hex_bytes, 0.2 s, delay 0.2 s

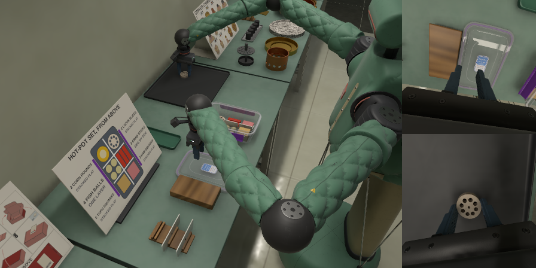R -93 1024 1637, 0 100 0, -92 0 39, 46. L -11 902 903, 0 100 1, 39 0 92, 30. Base. Camera 1863, 0 67 74, 100 0 0

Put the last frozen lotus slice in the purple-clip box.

85679C64A80080080097F800800800800800800B92800800800
